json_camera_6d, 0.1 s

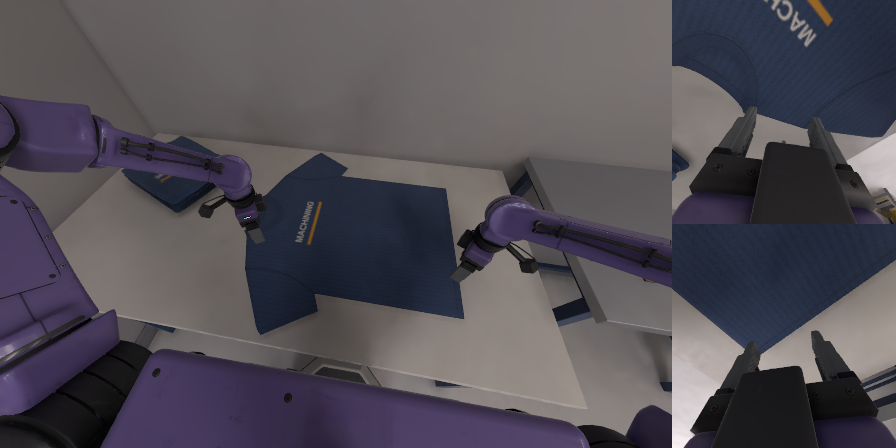R 339 110 620, 0 59 81, 62 -63 46, 75. L -233 10 678, 0 58 81, 35 76 -55, 75. Base. Head 9 54. Camera 1462, 0 -58 -81
{"right": {"position": [0.339, 0.110, 0.620], "rotation": [-0.785, -0.502, 0.364, 0.620, -0.634, 0.462], "gripper": 0.075}, "left": {"position": [-0.233, 0.010, 0.678], "rotation": [0.936, -0.284, 0.207, 0.352, 0.760, -0.547], "gripper": 0.075}, "base": [0.000, 0.000, 0.000], "head": [0.149, 0.949]}

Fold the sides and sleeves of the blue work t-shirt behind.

{"right": {"position": [0.340, 0.124, 0.642], "rotation": [-0.884, -0.380, 0.271, 0.467, -0.719, 0.514], "gripper": 0.070}, "left": {"position": [-0.251, 0.032, 0.702], "rotation": [0.985, -0.141, 0.104, 0.175, 0.799, -0.575], "gripper": 0.071}, "base": [0.000, 0.000, 0.001], "head": [0.149, 0.948]}
